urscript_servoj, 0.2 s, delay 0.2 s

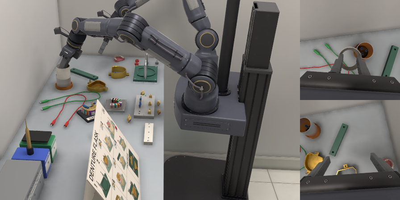R joints -4 28 5 98 138 -36 32, 567 -180 902, 44 2 -90, 4 -100 0, 109. L joints -1 53 28 66 121 -54 36, 684 79 900, 46 -5 -89, -11 -99 0, 35. Torso joints 426. Camera 78 1573 1640, 12 -86 -50, -99 -16 3
servoj([-0.0768, 0.4935, 0.0899, 1.7150, 2.4122, -0.6259, 0.5628]) # right
rq_move(1) # right
servoj([-0.0230, 0.9275, 0.4932, 1.1575, 2.1151, -0.9359, 0.6324]) # left
rq_move(174) # left
set_torso([0.426])

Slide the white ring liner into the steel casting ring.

servoj([-0.1283, 1.0842, 0.5022, 0.9456, 2.1049, -0.9862, 0.5871]) # left
rq_move(164) # left
